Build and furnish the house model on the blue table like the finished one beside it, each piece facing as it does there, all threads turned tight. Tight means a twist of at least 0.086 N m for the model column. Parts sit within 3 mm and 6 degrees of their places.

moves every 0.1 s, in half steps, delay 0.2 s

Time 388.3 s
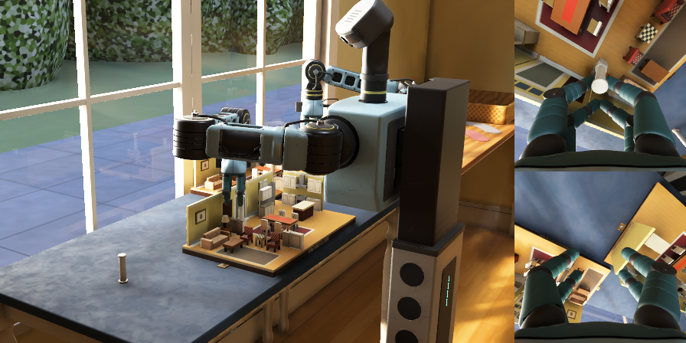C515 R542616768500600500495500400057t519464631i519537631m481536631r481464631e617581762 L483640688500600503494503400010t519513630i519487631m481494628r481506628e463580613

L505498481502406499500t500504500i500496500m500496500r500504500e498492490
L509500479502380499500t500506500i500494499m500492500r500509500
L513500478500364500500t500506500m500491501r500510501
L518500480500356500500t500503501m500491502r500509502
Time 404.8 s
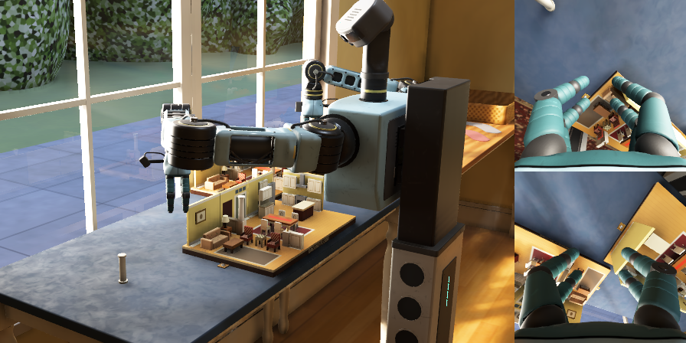C515 R542616768500600500495500400057t519464631i519537631m481536631r481464631e617580762 L446631650499600501468499595031t519523631i519477631m481477631r481523631e466575574

L438512441500374500500
L438512441500374500500
L438512441500374500500e507502484
L438512441500374500500e504500490
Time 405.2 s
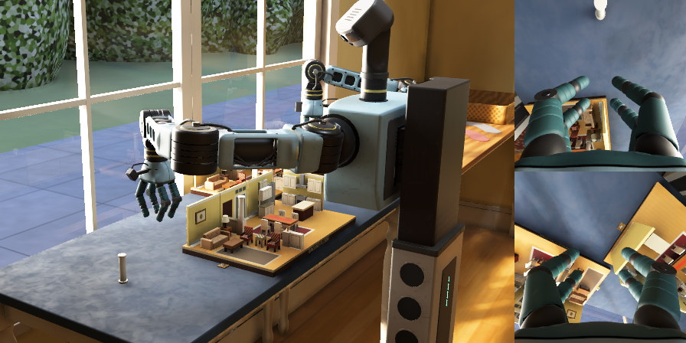C515 R542616768500600500495500400057t519464631i519537631m481536631r481464631e617580762 L435634640500600501413499549031t519523631i519477631m481477631r481523631e468577570

L437514444498374501500e502500495
L439518445498376501500e501504497
L442524448500384500500
L451536453500398500500
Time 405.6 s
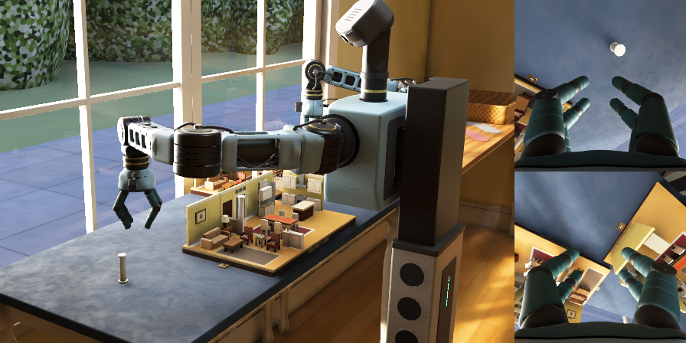C515 R542616768500600500495500400057t519464631i519537631m481536631r481464631e617580762 L425636631500600500402500479031t519523631i519477631m481477631r481523631e469577568

L461542462500420500500
L476546477498450501500
L489540489499474503500
L499526496
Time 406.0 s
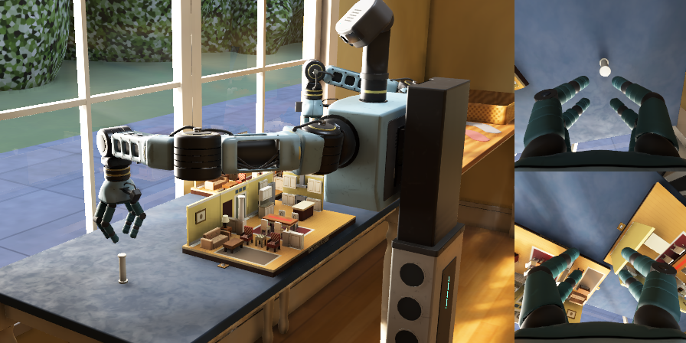C515 R542616768500600500495500400057t519464631i519537631m481536631r481464631e617580762 L416642624501600501429501430031t519523631i519477631m481477631r481523631e468579568

hold
hold
hold
hold
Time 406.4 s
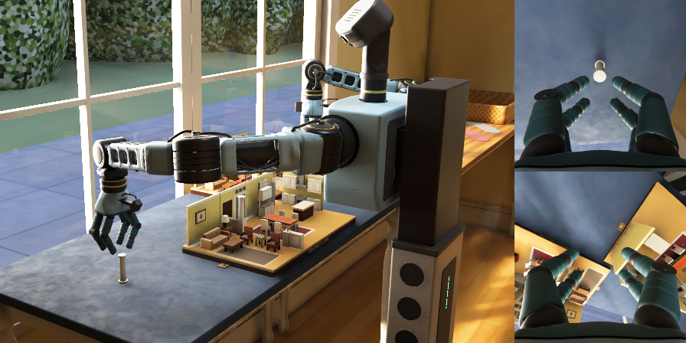C515 R542616768500600500495500400057t519464631i519537631m481536631r481464631e617580762 L415646623500600500434500425031t519523631i519477631m481477631r481523631e468580568

hold
hold
hold
L503498501
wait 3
L502518499
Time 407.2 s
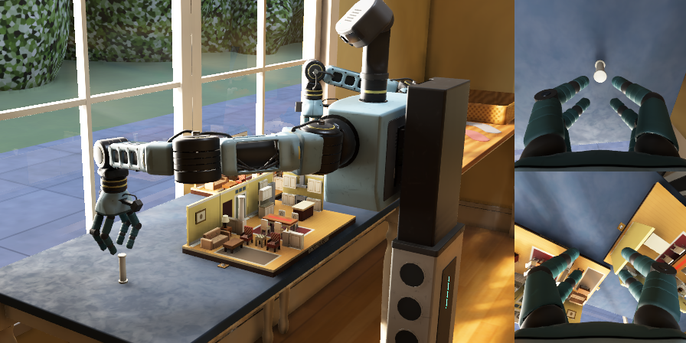C515 R542616768500600500495500400057t519464631i519537631m481536631r481464631e617580762 L416646623500600500434500425031t519523631i519477631m481477631r481523631e468580568

L501536502
L503546501
L503542501
L502528499
hold
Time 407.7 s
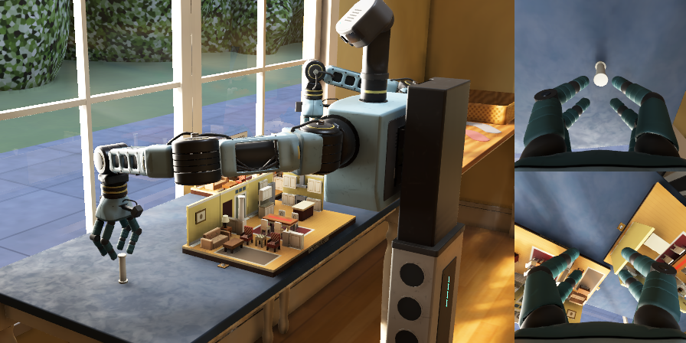C515 R542616768500600500495500400057t519464631i519537631m481536631r481464631e617580762 L415652624500600500434500425031t519523631i519477631m481477631r481523631e468582569

hold
Lt500494500i500506500m500506500r500494500
Lt500488500i500512500m500512500r500488500
Lt500493500i500506500m500507500r500494500
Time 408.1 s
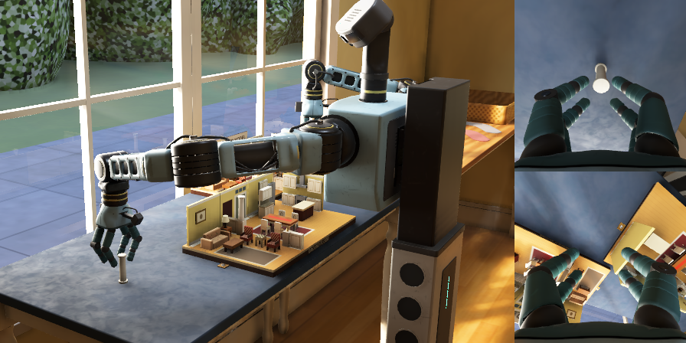C515 R542616768500600500495500400057t519464631i519537631m481536631r481464631e617580762 L415655623500600500434500425030t519523631i519477631m481477631r481523631e468583569

Lt500496499i500506498m500507498r500493498
Lt500497500i500504500m500504500r500496500
Lt500496499i500506498m500505498r500494498
Lt500492498i500511497m500510497r500490497
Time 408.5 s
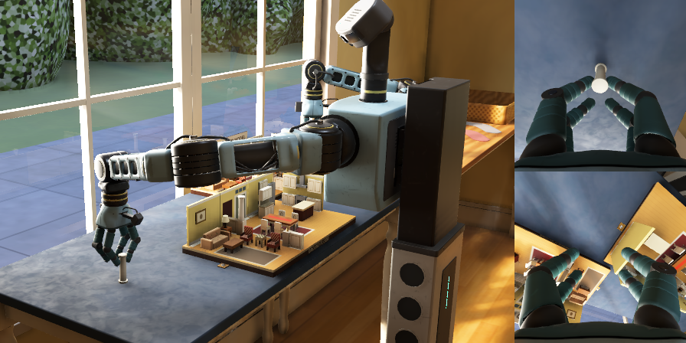C515 R542616768500600500495500400057t519464631i519537631m481536631r481464631e617580762 L415655624500600500434500425014t519515631i519485630m481486630r481514630e468583569

Lt500493497i500511495m500509496r500491496
Lt500492497i500512495m500508497r500492497
Lt500492497i500512495m500506498
Li500512495r500495498
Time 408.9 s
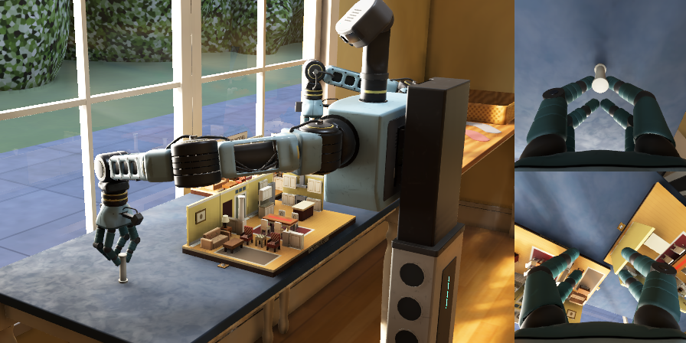C515 R542616768500600500495500400057t519464631i519537631m481536631r481464631e617580762 L415655624500600500434500425010t519513631i519487630m481493628r481506628e468583569

Lt500492497i500513495
Lr500494498
Lt500491497m500506497r500494497
Li500514495
L502494499m500507497r500493497
L502486499i500515494
L512472504500502500500
L531456513500506500500t500490496r500492496
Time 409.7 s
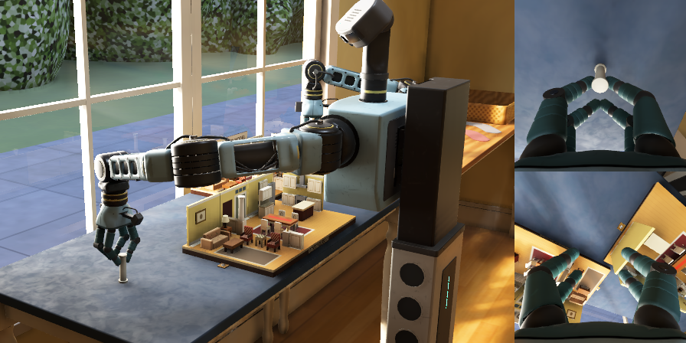C515 R542616768500600500495500400057t519464631i519537631m481536631r481464631e617580762 L415654624500600500434500425010t519513631i519487631m481494628r481506628e468583569

L563446529500510500500i500515493m500508496
L598446545499514498500i500516493
L624454558499518498500e507484486
L641462567499522498500e503480497
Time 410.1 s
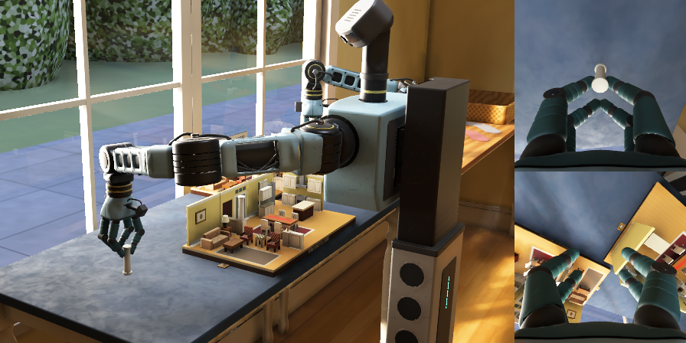C515 R542616768500600500495500400057t519464631i519537631m481536631r481464631e617580762 L421648626499600500431500427010t519513631i519487631m481494628r481506628e469581566

L649468570499522498500e497484508
L651472571499522498500e490490519
L653474570499524498500e485490532
L653474570499524496500e478488548
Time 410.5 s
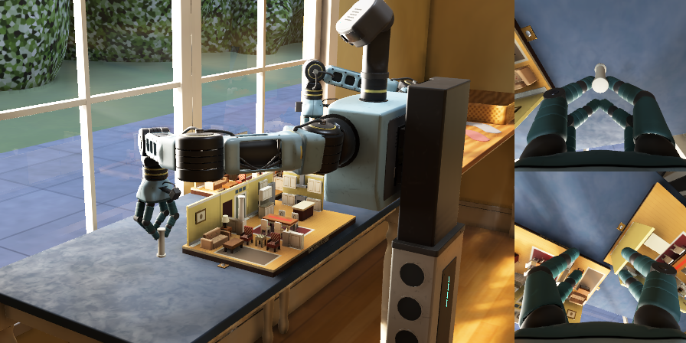C515 R542616768500600500495500400057t519464631i519537631m481536631r481464631e617580762 L444641637499600500424499436010t519513631i519487631m481494628r481506628e469578566

L654476572499524496500e474482569
L654474572499522496500
L654474572501522497500
L655474569501524497500
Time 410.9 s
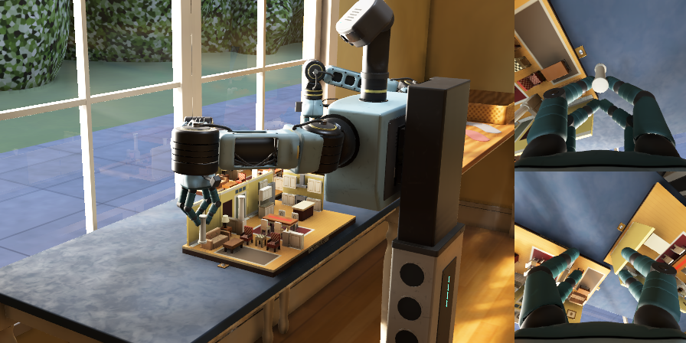C515 R542616768500600500495500400057t519464631i519537631m481536631r481464631e617580762 L468637649499600499416499446010t519513631i519487631m481494628r481506628e465575576

L653476570501524497500
L652476568500524496500e496474641
L643480566500522496500
L629486558501520497500
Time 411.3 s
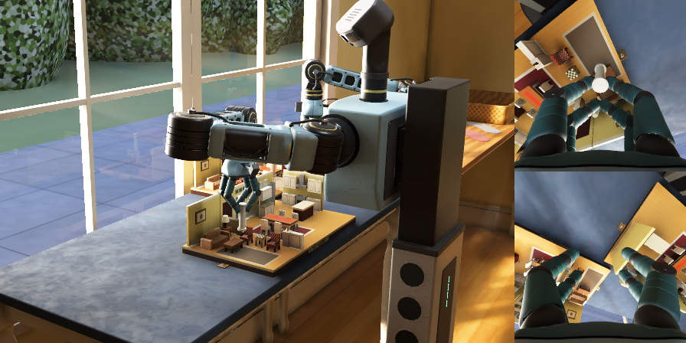C515 R542616768500600500495500400057t519464631i519537631m481536631r481464631e617580762 L493633661499600498409499458010t519513631i519487631m481494628r481506628e462572596

L605500546501516497500
L577514532
L549524519501506497500
L525526507
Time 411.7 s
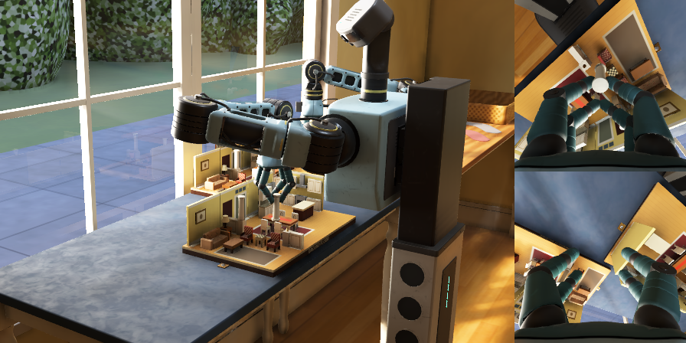C515 R543616768500600500495500400057t519464631i519537631m481536631r481464631e617580762 L513631671500600498405499468010t519513631i519487631m481494628r481506628e465569615

L510520503
L504514499
hold
hold
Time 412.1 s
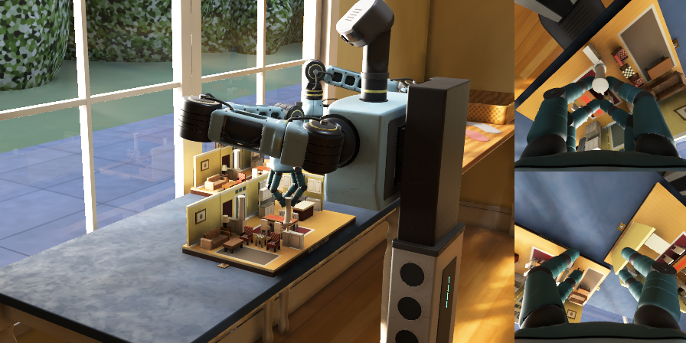C515 R542616768500600500495500400057t519464631i519537631m481536631r481464631e617580762 L518635673500600498405500469010t519513631i519487631m481494628r481506628e466571619

hold
L499500498
hold
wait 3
L500500496
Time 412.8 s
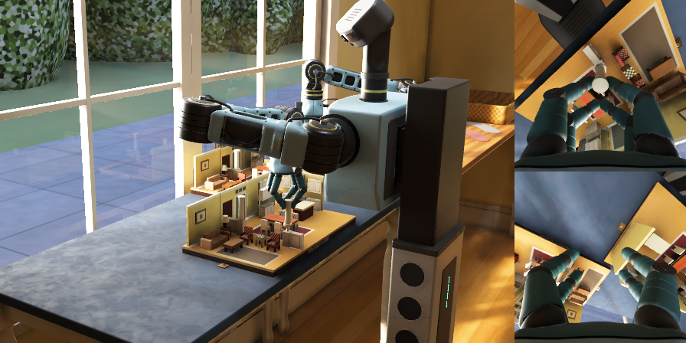C515 R543616768500600500495500400057t519464631i519537631m481536631r481464631e617580762 L518636673501600498405500469010t519513631i519487631m481494628r481506628e466571619

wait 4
L501500497
L501502497
L501506497
L500508496
L500510496
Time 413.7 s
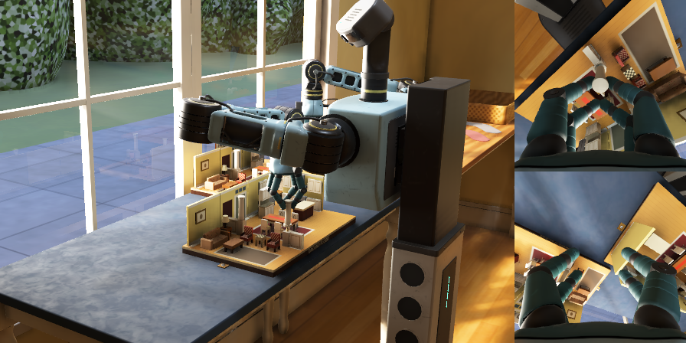C515 R543616768500600500495500400057t519464631i519537631m481536631r481464631e617580762 L518636673501600498405500469010t519513631i519487631m481494628r481506628e465571619

L500510496
L501510497
L501508497
hold
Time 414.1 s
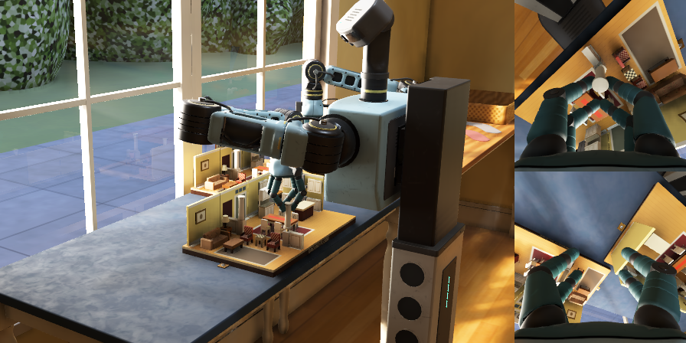C515 R542616768500600500495500400057t519464631i519537631m481536631r481464631e617580762 L518638673501600498405500469010t519513631i519487631m481494628r481506628e465572619

hold
L501498497
L500498496
hold
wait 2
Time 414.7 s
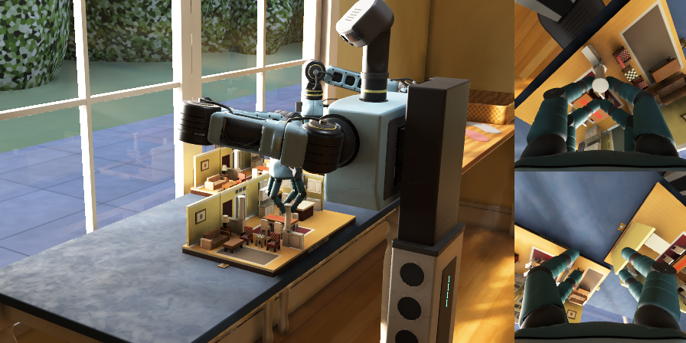C515 R543616768500600500495500400057t519464631i519537631m481536631r481464631e617580762 L518639673501600498405500469010t518513631i519487631m481494628r481506628e465573619

hold
L503498497500516500500
L507498497500536500500
L512498497500568500500
L517498495500594500500
L521498494500618500500
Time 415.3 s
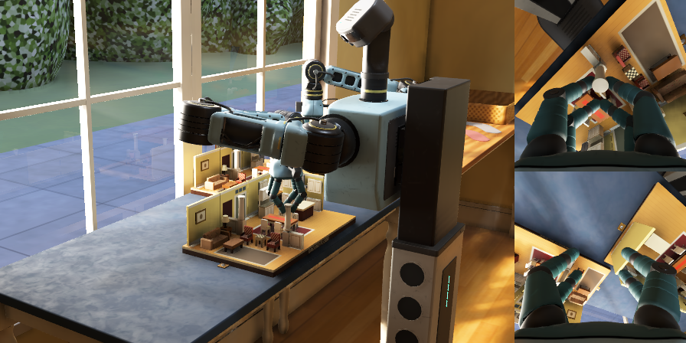C515 R543616768500600500495500400057t519464631i519537631m481536631r481464631e617580762 L518639673500600498402500480010t518513631i519487631m481494628r481506628e466573619

L523498488500634500500
L522498485500644500500
L520498479500648500500
L516498476500648500500
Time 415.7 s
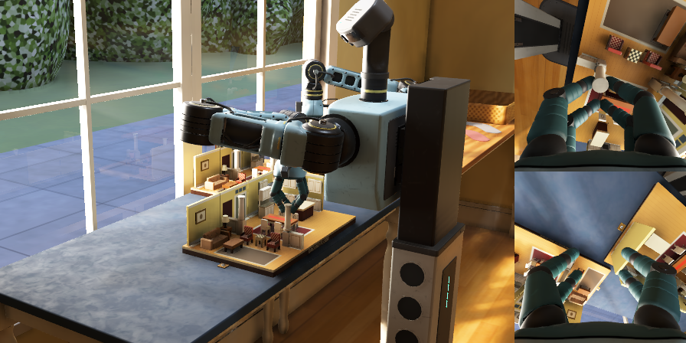C515 R543616768500600500495500400057t519464631i519537631m481536631r481464631e617580762 L521639673499600499410500544010t518513631i519487631m481494628r481506628e466574622

L510498472500648500500
L506498472500648500500e498496490
L500498472500648500500
L495500472501648502500
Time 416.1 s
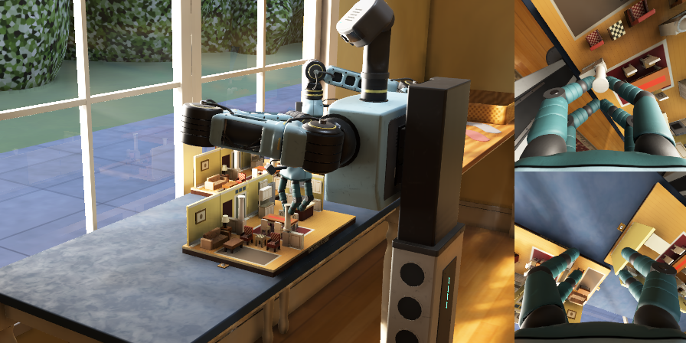C515 R543616768500600500495500400057t519464631i519537631m481536631r481464631e616580762 L524639669499600500473500596010t518513631i519487631m481494628r481506628e466575621

L490500474501648502500
L484500476501648502500
L479498480500648500500
L476498484500648500500
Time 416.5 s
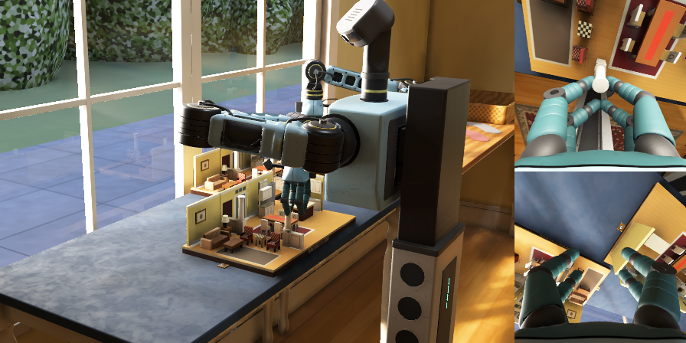C515 R543616768500600500495500400057t519464631i519537631m481536631r481464631e616580762 L523639665499600501554500584010t518513631i519487631m481494628r481506628e465574617

L474498489500648500500
L474498495500648500500
L474498500501648502500e498498479
L476500505501648502500e499498486
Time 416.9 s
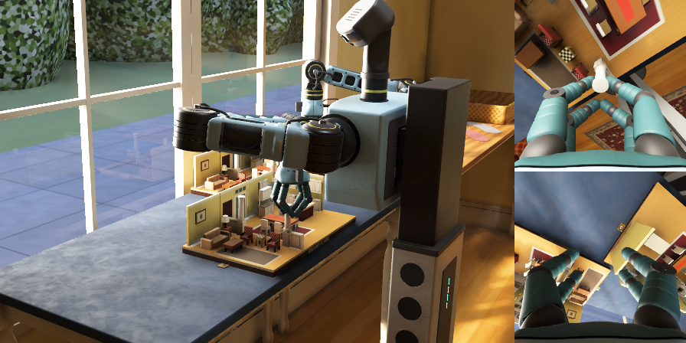C515 R543616768500600500495500400057t519464631i519537631m481536631r481464631e616580762 L520639663500600502599500516010t518513631i519487631m481494628r481506628e463576611

L478500511500646500500e498498490
L482498514500646500500e501502497
L486498519500646500500e498502501
L489498522500648500500e499504509
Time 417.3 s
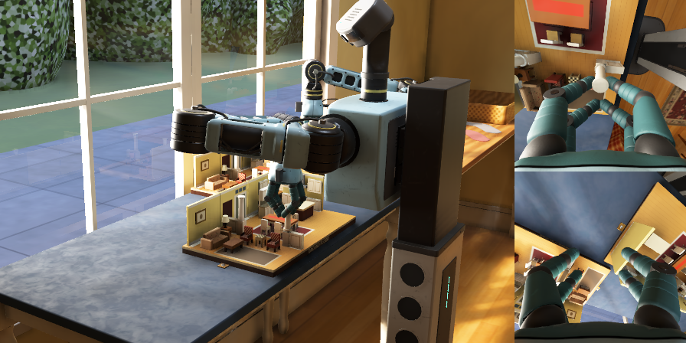C515 R542616768500600500495500400057t519464631i519537631m481536631r481464631e617580762 L516639664501600501578500437010t518513631i519487631m481494628r481506628e463575609

L496498521500646500500e503502518
L500500522500638500500
L504500520502626499500
L506498515502602499500
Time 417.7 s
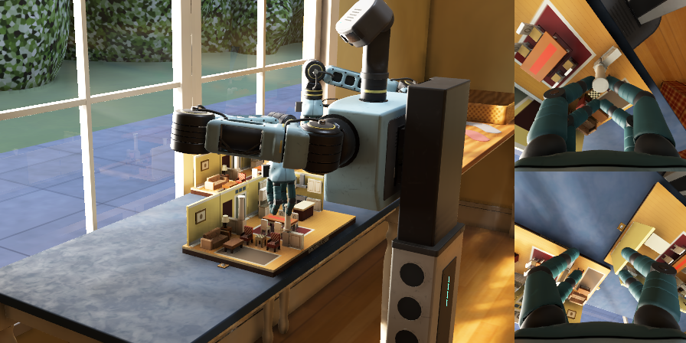C515 R542616768500600500495500400057t519464631i519537631m481536631r481464631e617580762 L514639668502600500505500400010t519513631i519487631m481494628r481506628e463576611

L506498509502574499500
L505498502500544500500
hold
hold
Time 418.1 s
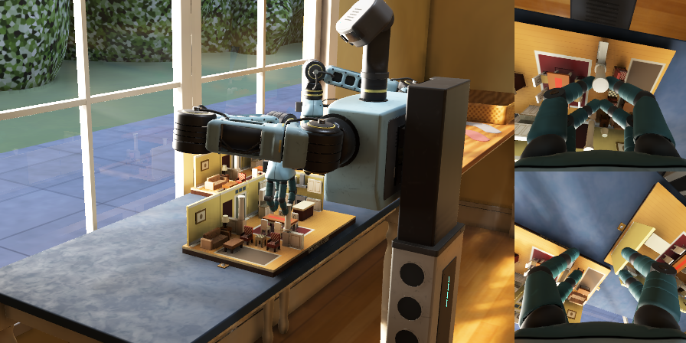C515 R542616768500600500495500400057t519464631i519537631m481536631r481464631e617580762 L515639671502600499451500413010t519513631i519487631m481494628r481506628e464577614

hold
hold
L500498494500484500500t500493497i500513494m500506497r500494497
L499498492500464500500t500498499i500504498m500502499r500498499
